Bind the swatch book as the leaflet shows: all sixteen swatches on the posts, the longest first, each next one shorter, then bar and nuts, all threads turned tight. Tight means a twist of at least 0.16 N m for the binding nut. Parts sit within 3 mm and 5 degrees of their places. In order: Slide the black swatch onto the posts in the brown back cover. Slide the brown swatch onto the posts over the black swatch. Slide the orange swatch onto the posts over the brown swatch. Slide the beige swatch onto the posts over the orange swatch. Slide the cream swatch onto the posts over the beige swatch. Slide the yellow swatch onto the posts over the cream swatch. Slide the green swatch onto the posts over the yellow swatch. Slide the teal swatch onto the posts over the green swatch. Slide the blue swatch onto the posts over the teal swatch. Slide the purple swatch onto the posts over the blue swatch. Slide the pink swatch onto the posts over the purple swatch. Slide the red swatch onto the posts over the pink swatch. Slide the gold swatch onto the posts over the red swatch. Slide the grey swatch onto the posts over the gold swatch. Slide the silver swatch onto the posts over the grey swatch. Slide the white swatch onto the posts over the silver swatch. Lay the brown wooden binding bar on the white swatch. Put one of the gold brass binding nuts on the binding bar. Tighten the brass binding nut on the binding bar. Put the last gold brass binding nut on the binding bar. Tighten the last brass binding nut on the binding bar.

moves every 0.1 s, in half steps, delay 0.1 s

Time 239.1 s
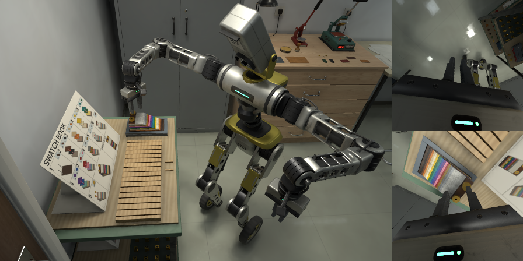C540 R440690513500600500439500421039e463643581 L572685370500600500429500570014e637642400

R573466542
R562478537
R548486529
R527494517
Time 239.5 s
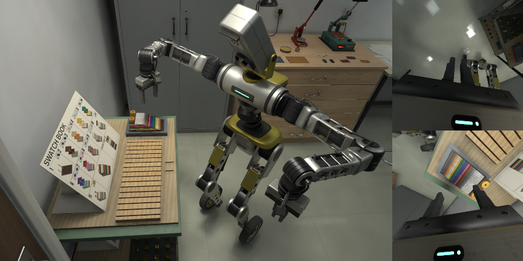C540 R454682522500600500439500421070e468647590 L572685370500600500429500570014e637642400

hold
hold
hold
hold
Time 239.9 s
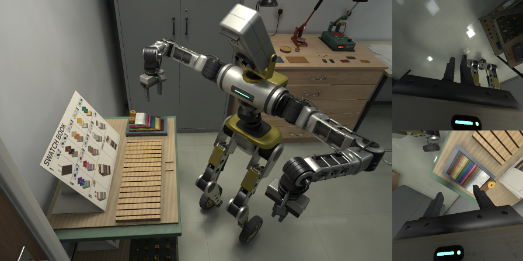C540 R458681525500600500439500421070e469648592 L572685370500600500429500570014e637642400

hold
R501502498
hold
hold
hold
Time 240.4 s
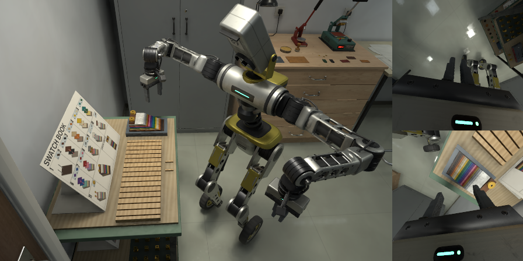C540 R458681524500600500439500421070e469648592 L572685370500600500429500570014e637642400

hold
hold
hold
hold
